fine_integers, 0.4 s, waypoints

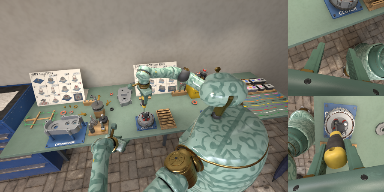R 484 30 267, 1 -1 -100, 95 -30 1, 32. L 403 274 174, 23 -63 -74, -94 -34 1, 42. Base. Camera 34 467 865, 54 -52 -67, -70 -71 -1
48406,3025,26683,25206,18532,24,3198,40323,27430,17414,21256,-14885,8169,4225,0,0,0

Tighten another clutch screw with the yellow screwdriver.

48682,2963,27113,13256,28259,39,2242,40347,27408,17449,21259,-14888,8168,4225,-5,-8,5
